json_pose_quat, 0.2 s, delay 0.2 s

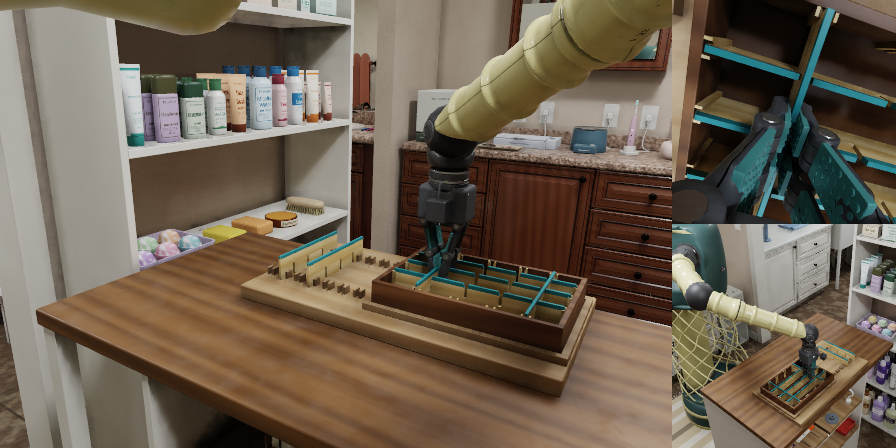R 841 -462 73, 0 0 -100, -41 -91 0, 3. Base. Camera -4 -404 396, 95 14 -28, 15 -99 1
{"arm": {"position": [0.841, -0.462, 0.073], "rotation": [0.001, -0.978, 0.210, -0.002], "gripper": 0.003}, "base": [0.000, 0.000, 0.000]}

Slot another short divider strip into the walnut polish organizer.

{"arm": {"position": [0.842, -0.462, 0.065], "rotation": [0.001, -0.978, 0.209, -0.003], "gripper": 0.000}}
